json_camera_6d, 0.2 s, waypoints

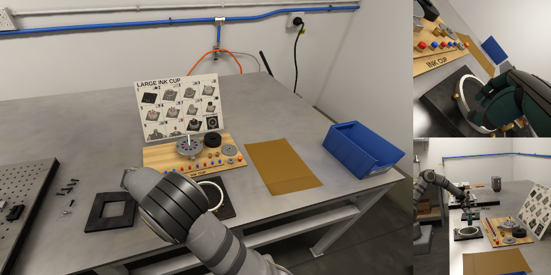R -67 200 708, 30 68 67, 90 -43 3, 19, tips 13 24 104, 18 56 105, 2 55 105. Base. Camera 660, 0 -76 -65
{"arm": {"position": [-0.067, 0.200, 0.708], "rotation": [-0.304, -0.595, 0.744, 0.903, -0.430, 0.026], "gripper": 0.019, "thumb": [0.013, 0.024, 0.104], "index": [0.018, 0.056, 0.105], "middle": [0.002, 0.055, 0.105]}, "base": [0.000, 0.000, 0.000]}

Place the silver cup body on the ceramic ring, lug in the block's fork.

{"arm": {"position": [-0.070, 0.174, 0.701], "rotation": [-0.519, -0.562, 0.644, 0.836, -0.492, 0.243], "gripper": 0.018, "thumb": [0.013, 0.024, 0.104], "index": [0.018, 0.055, 0.105], "middle": [0.003, 0.055, 0.105]}, "base": [0.000, 0.000, 0.000]}
